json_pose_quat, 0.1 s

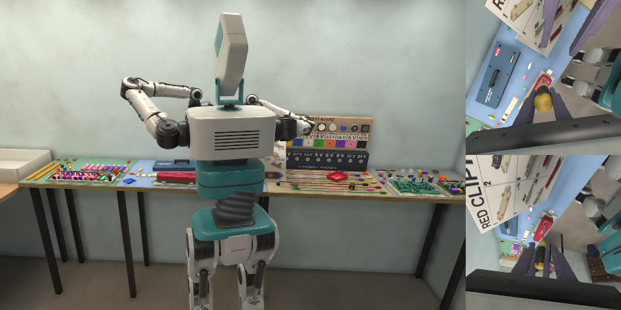R 389 -18 255, 0 68 -73, -100 0 0, 44. L 388 98 222, -1 0 -100, -91 -41 0, 35. Base. Camera -1049 264 712, 91 -23 -35, -24 -97 2
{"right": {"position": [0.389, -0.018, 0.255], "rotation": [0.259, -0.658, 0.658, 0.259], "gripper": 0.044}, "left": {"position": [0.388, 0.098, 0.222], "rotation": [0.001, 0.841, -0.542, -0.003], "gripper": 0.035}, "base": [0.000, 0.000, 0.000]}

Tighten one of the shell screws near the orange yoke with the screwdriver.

{"right": {"position": [0.390, -0.018, 0.254], "rotation": [0.259, -0.657, 0.659, 0.259]}, "left": {"position": [0.391, 0.099, 0.217], "rotation": [-0.003, 0.734, -0.679, 0.000], "gripper": 0.001}}
